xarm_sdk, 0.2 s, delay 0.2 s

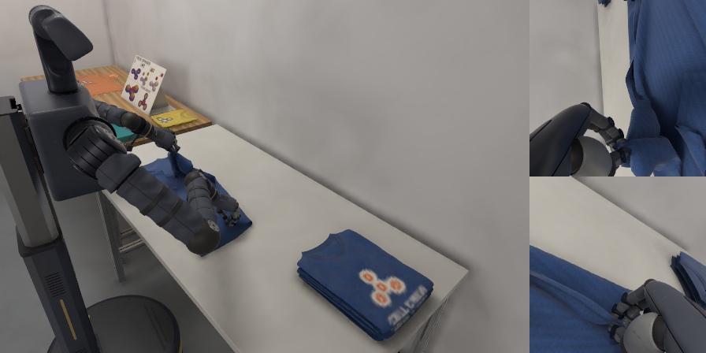R 473 -129 19, 4 -1 -100, 94 -35 4, 0, tips 18 46 121, 23 59 126, 4 56 124, -12 53 122, -28 55 109. L 428 289 132, 48 39 -79, -63 77 0, 0, tips 17 -44 122, 22 -57 125, 8 -53 123, -10 -43 56, -22 -42 51. Base. Camera -37 -1074 876, 49 70 -52, 83 -55 5
right.set_servo_cartesian([472.7, -128.7, 18.9, 177.7, 0.1, 69.5])
right.set_gripper_position(0)
right.move_thumb(17.7, 46.4, 120.8)
right.move_index(22.9, 59.4, 125.6)
right.move_middle(3.7, 55.9, 124.2)
right.move_ring(-12.3, 53.4, 121.9)
right.move_little(-27.8, 55.2, 109.4)
left.set_servo_cartesian([427.9, 289.4, 131.8, -179.7, 38.0, -140.4])
left.set_gripper_position(0)
left.move_thumb(17.4, -44.2, 122.2)
left.move_index(22.3, -57.3, 125.4)
left.move_middle(7.9, -52.7, 123.3)
left.move_ring(-9.9, -43.2, 56.1)
left.move_little(-21.9, -42.0, 51.3)
base.move(0.0, 0.0, 0.0)

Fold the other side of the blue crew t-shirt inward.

right.set_servo_cartesian([477.5, -132.3, 26.3, 177.8, 0.1, 70.8])
right.move_thumb(19.1, 67.5, 109.5)
right.move_index(20.1, 39.7, 117.5)
right.move_middle(4.0, 49.7, 121.3)
right.move_ring(-12.3, 52.5, 121.9)
right.move_little(-27.7, 54.4, 109.4)
left.set_servo_cartesian([428.0, 289.6, 132.0, -179.7, 38.0, -140.4])
left.move_thumb(19.1, -69.9, 108.5)
left.move_index(19.9, -39.9, 117.9)
left.move_middle(5.3, -41.2, 117.1)
left.move_ring(-10.2, -42.7, 55.6)
left.move_little(-21.4, -41.3, 51.5)
base.move(0.1, 0.0, 0.0)
